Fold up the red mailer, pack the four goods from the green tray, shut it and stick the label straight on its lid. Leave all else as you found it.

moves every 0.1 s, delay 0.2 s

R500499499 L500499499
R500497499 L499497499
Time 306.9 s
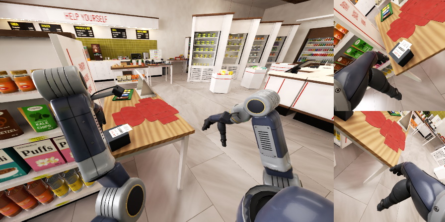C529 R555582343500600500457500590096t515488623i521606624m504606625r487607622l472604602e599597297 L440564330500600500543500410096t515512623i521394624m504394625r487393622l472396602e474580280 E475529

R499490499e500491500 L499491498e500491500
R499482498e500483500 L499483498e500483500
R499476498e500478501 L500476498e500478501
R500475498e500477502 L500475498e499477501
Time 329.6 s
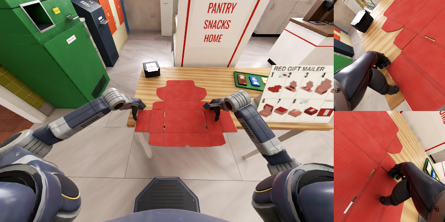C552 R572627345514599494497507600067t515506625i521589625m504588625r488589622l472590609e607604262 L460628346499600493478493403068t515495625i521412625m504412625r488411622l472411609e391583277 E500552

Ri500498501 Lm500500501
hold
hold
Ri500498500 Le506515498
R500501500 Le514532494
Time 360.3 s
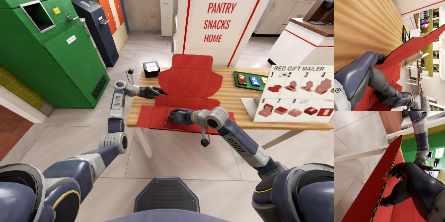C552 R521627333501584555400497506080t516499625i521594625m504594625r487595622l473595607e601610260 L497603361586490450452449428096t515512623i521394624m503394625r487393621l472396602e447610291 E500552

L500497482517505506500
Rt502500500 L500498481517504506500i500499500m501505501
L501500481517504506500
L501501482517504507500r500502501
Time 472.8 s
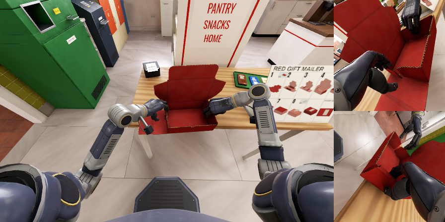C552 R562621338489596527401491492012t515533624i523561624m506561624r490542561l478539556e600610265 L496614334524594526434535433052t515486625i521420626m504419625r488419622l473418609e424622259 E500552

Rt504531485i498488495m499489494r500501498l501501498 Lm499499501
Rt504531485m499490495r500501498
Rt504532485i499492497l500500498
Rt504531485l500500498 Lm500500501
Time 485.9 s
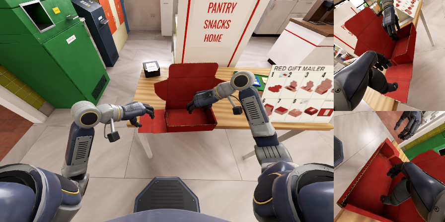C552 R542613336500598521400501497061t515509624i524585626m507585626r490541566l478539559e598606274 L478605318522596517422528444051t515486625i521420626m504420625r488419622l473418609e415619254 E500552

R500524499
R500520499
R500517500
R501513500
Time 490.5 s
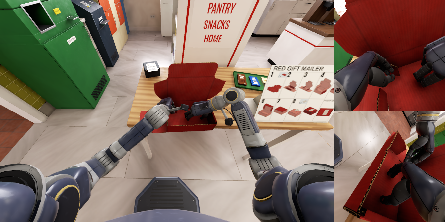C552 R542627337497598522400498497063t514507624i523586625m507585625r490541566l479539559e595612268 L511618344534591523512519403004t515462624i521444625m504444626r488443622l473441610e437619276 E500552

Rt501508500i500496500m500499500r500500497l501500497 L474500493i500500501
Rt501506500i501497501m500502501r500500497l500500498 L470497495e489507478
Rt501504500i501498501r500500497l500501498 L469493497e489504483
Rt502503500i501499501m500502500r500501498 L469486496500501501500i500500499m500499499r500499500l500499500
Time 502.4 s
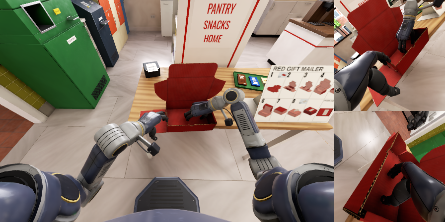C552 R542627337497598522400498497061t513508624i522584625m506585625r490541565l479539559e595612268 L493606309525595519455529416079t515500624i524406625m506406625r490460566l479461560e424625249 E500552

L485504497504505499500e458479471
L484506496504505499500e455471470
L485505496504505499500e456466470
L485507494504505498500m500499500e457458467
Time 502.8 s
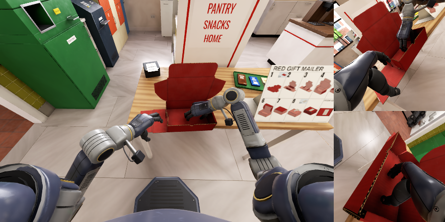C552 R542628337497598522400498496061t513508624i522584625m506585625r490541565l479539559e595612268 L486608307527593525448536422081t515501624i524405625m506406625r490460566l479461560e407616235 E500552

L484510491505507497500e456443463
L484512489505508497500e456431467
L485512489505509497500e459420483
L486512489505509496500t500501500i499499500e463411503
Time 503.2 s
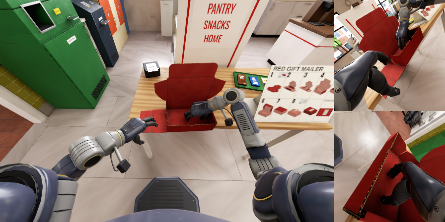C552 R542627337497598522400498497061t513508624i522584625m506585625r490541565l479539559e595612269 L480611304533590529442543430081t515501624i524405625m506405625r490460566l479461560e388592221 E500552

L485513490505508496500
L484514491506507497500e480408549
L483513492506507497500e495438542
L486513491506508496500e501481512
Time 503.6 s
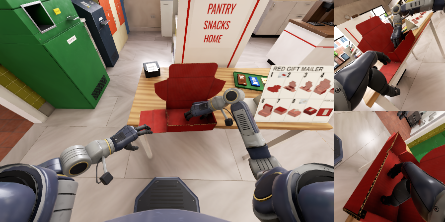C552 R542627337497598522400498497061t513508624i522584625m506585625r490541565l479539559e596612269 L473616298541586531436551442083t515502624i523404625m506405625r490460566l479461560e376552232 E500552

L490516492506508494500e500516484
L492519494506507493500e501534474
L494522496506507493500t500498500i500501500m500501500e504540476
L499529502507506491500e510557479
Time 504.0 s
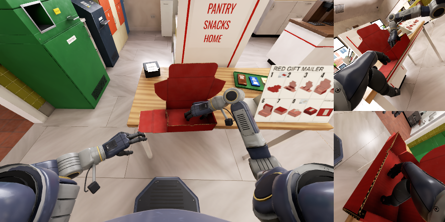C552 R542627337497598522400498497061t513508624i522584625m506585625r490541565l479539559e596612269 L467623294550579534435561454083t515502624i523404625m506405625r490460566l479461560e376553229 E500552

L505537509508504487500t500498500i500503500m500502500e516571485
L508541512509503485500t500499500e523574496
L509541513509503485500t500498500m500502500e525565507
L509537515508502487500e525554517
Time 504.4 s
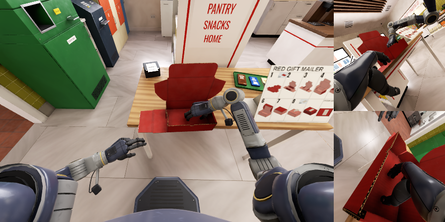C552 R542627337497598522400498497061t513508624i522584625m506585625r490541565l479539559e596612269 L468636296566565538444576467079t515500624i523406625m506406625r490460566l479461560e383582222 E500552

L508531517506502489500e523544522
L506521521504501492500e518530522
L505511524502500496500
L504504526501498499500
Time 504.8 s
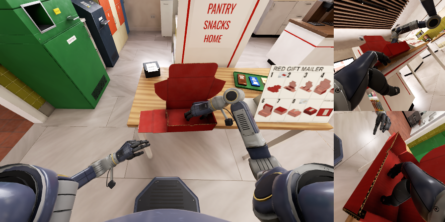C552 R542627337497598522400498496061t513508624i522584625m506585625r490541565l479539559e596612268 L472650303578546542459589479076t515498624i523407625m506407625r490460566l479461560e393602231 E500552

L503501525500497501500
L502500516
L500500506
L499501502500499500500
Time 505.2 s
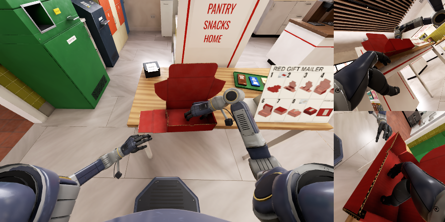C552 R542628337497598522400498496061t513508624i522584625m506585625r490541565l479539559e595612268 L474652312578544544462590479076t515498624i523407625m506408625r490460566l479461560e395605236 E500552

hold
hold
L500485501499499501500i500501500m500501500
L498469502t500497500i500504500m500504500
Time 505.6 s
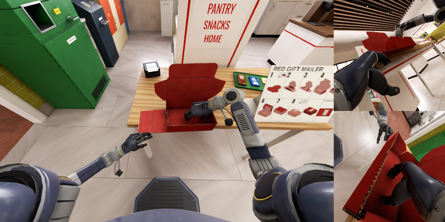C552 R542628337497598522400498496061t513508624i522584625m506585625r490541565l479539559e595612268 L473652314578544545462590479076t515498624i523407625m506408625r490460566l479461560e396606237 E500552

L497464503498502503500t500493501i500505501m500503500
L498464504497507505500t500484500i500509500m500506499r500500497l501500498
L501464506497508505500t501474498i500513500m499511499l501500497
L505465507497506505500t501476496i500513499m499511498r500500497
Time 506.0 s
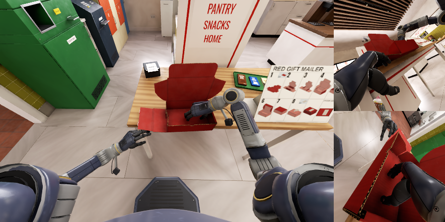C552 R542628337497598522400498496061t513508624i522584625m506585625r490541565l479539559e595612269 L472640315577548543458588477067t515494625i523412625m507412625r490460566l479461559e387595237 E500552

L508466508497504506500t499508500i501498500m500499501r500500502l500500502
L510467510497503506500t499515501i501495500m500496501r500500502l500500502
L513469513497504507500t499518502i500492501m500491502r500500502
L517472515497506508500t500506500i500499500m500496500r500500501l500500501
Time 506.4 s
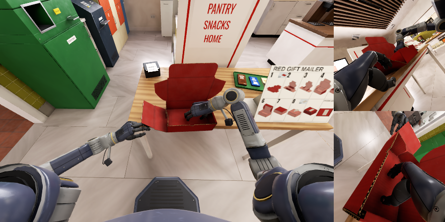C552 R542628337497598522400498496061t513508624i522584625m506585625r490541565l479539559e596612268 L474626317576555534449583478036t516473623i523423625m506422624r490460563l479461557e382586242 E500552

L522476517498507507500t500505500i500496500m500492500
L525479518498506506500
L526483516498505506500t500504500i500496500m500492500
L526487515499505506500t500502500m500498500
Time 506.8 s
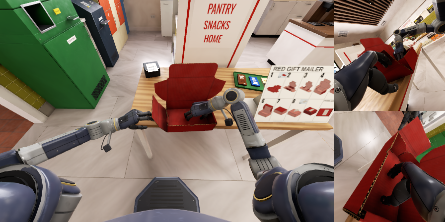C552 R542628337497598522400498496061t513508624i522584625m506585625r490541565l479539559e596612268 L482613324571566524437575480062t515491624i524415625m506413625r490460566l479461560e380570261 E500552

L524492515501505504500m500502500
L522497513502505503500t500499500i500499500m500504500
L521501512502505502500t500498500i500501500m500500499
L520502512502505502500t500493500i500503500m500501500r500500499l500500499
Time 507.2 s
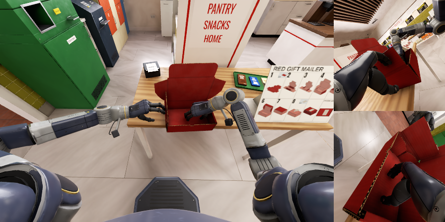C552 R542628337497598522400498496061t513508624i522584625m506585625r490541565l479539559e595612268 L493608330568571518430570485066t515494624i524414625m506411625r490460566l479461560e385563276 E500552

L520503511502505503500t501487500i499505500m500505500r500500497l501500497
L519504510503504505500t501487499i499505500m500506500
L516507507504502508500t500503500i500497500m500504500r500500501l500500501
L512509504505499511500t499507500m500502500l500500502
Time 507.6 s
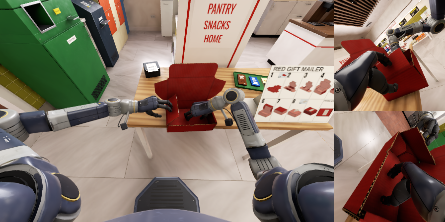C552 R542628337497598522400498496061t513508624i522584625m506585625r490541565l479539559e596612268 L501609334566573514427568493052t515484624i524420625m506414625r490460564l479461558e391562287 E500552

L509510501505497513500
L506511499505496514500t500499500i500501500m500503500
L504509499505496514500t500494500i500503500m500502500
L502508500504497513500t501486499i500507500m500505499r500499498l500499498
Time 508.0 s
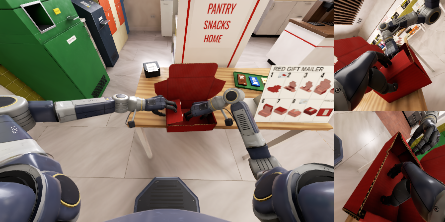C552 R542628337497598521400498496061t513508624i522584625m506585625r490541565l479539559e595612268 L505613336553582521416555496057t515488624i524416625m506417625r490460566l479461559e396553293 E500552

L501507500502498511500t500493499i500504500m500502499r500500497l500500498
L501507500501499510500t500495500i500506500m500503500l500500498
L501506500501499509500i499507500m500502500r500500499
L500507500501499508500t501497500
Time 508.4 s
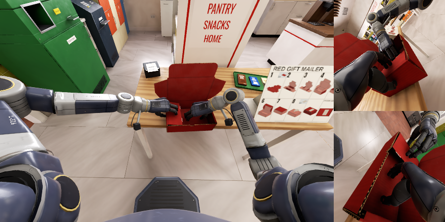C552 R542628337497598522400498496061t513508624i522584625m506585625r490541565l479539559e595612268 L505616336536589527408539495045t515480624i524419625m506421624r490460563l479461558e402542297 E500552

L499506501500500507500t501496500i499506500m500503500
L499505501500500507500t501496499
L498505501500500507500i500505499
L498504501499500506500
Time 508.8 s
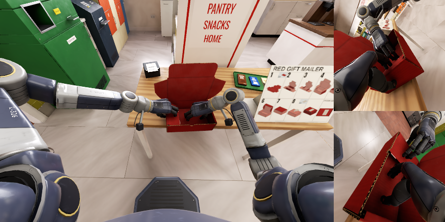C552 R542628337497598522400498496061t513508624i522584625m506585625r490541565l479539559e595612268 L505618335526593528404528495039t515478624i523422625m506424625r490460563l479461557e408533300 E500552

L499503501t500498500
Lt500499500i500503500e499503500
Lt500497500i500505500m500502500
Le494506499
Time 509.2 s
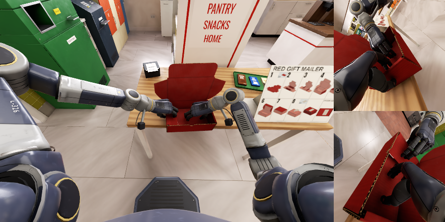C552 R542628337497598522400498497061t513509624i522585625m506585625r490541565l479539559e595612268 L504619335520594527403522494036t516475623i523424625m506425625r490460563l479461557e411530300 E500552

Lm500502500e493507499
Lt500497500i500505500m500502500e494506499
Lm500502500e495507499
Le494508499
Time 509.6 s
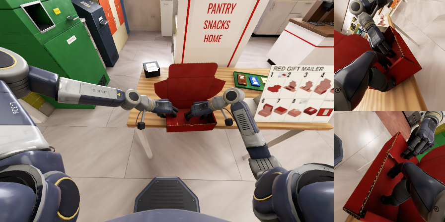C552 R542627337497598522400498496061t513508624i522584625m506585625r490541565l479539559e595612268 L504619335520594527403522494034t516474624i524425625m506426625r490460563l479461557e410532300 E500552

L499502501500500501500t500496499i499506499m500503499e497507500
L499502501500500503500e502499501
L498503500500500504500
L498503500500500505500t500497500m500502500
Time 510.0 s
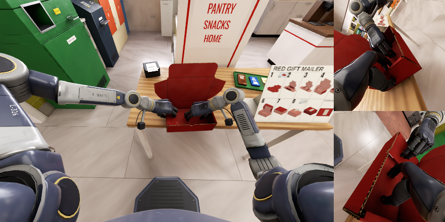C552 R542627337497598522400498496061t513508624i522584625m506585625r490541565l479539559e595612268 L504619335519594527402521494031t516473624i524426625m506428625r490460563l479461557e408534300 E500552

L498502500499500506500i500506499
Lt500497500m500503500r500499499
Lt500496499i500506499m500504499l500499499e498502500
Lt500495498i499507499e494508500
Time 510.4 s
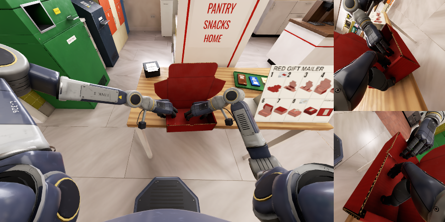C552 R542627337497598521400498496061t513509624i522585625m506585625r490541565l479539559e595612268 L503619335512596527401514494027t516470623i524428625m506429625r490460563l479461557e413528301 E500552

Lt500494498i499507499m500504499e494511500
Lt501494499i499507499m500504499e492512499
L500500500500500501500t501494499i499507499m500504499r500500499l501500499e496509500
L499501500500500503500t501492498i499507499m500505499r500500498e503498501
